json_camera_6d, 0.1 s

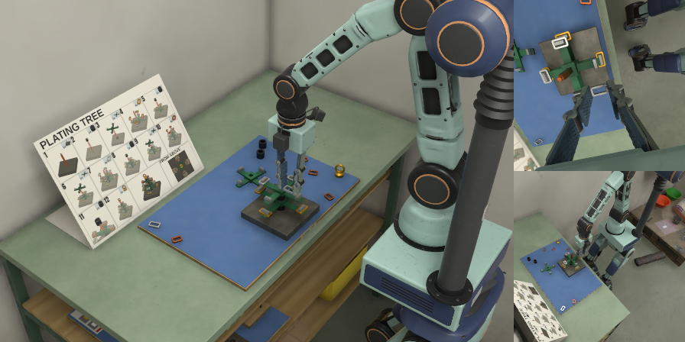R 80 30 1573, 1 79 62, 79 37 -48, 29. Base. Camera 1156, 0 -79 -61
{"arm": {"position": [0.080, 0.030, 1.573], "rotation": [0.607, -0.494, 0.622, 0.795, 0.370, -0.482], "gripper": 0.029}, "base": [0.000, 0.000, 0.000]}

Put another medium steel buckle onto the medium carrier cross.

{"arm": {"position": [0.039, 0.030, 1.592], "rotation": [0.614, -0.487, 0.621, 0.789, 0.379, -0.483], "gripper": 0.023}, "base": [0.000, 0.000, 0.000]}
